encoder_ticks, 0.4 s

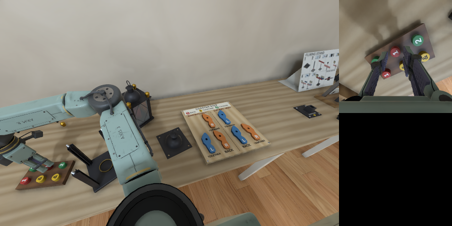R joints -9 101 -94 87 -79 87 134, 571 452 66, 0 0 -100, -63 -78 0, 35. Torso joints 599. Base. Camera 234 -22 571, 68 -19 -71, -27 -96 0
1945,3198,981,3036,1153,3037,3575,35,599,0,0,2048

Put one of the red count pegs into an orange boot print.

1946,3184,967,3039,1140,3020,3576,35,599,0,0,2048
